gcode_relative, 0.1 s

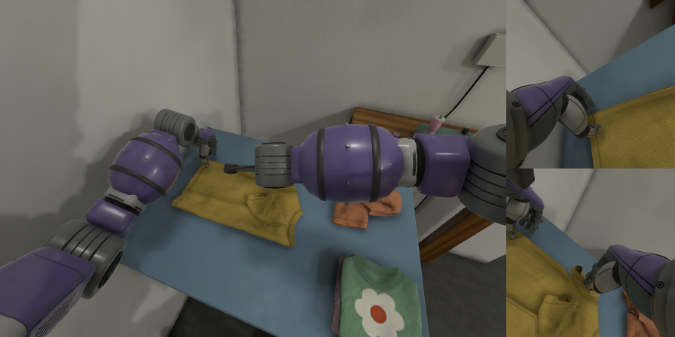R 540 17 92, 14 -1 -99, 99 -8 14, 0, tips 13 46 123, 22 47 125, 4 50 126, -12 47 122. L 627 216 42, 0 0 -100, -100 6 0, 39, tips 15 -19 124, 21 -74 125, 4 -74 125, -13 -74 122. Base. Head 8 48. Camera 152 11 544, 66 9 -74, 14 -99 0

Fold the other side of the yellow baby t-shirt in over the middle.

T1 G91 G1 X-2.6 Y0.8 Z-0.3 A0.0 B-0.2 C0.0 S0.4
T2 G91 G1 X3.0 Y0.2 Z-0.9 A-0.1 B0.5 C-0.3 S39.8
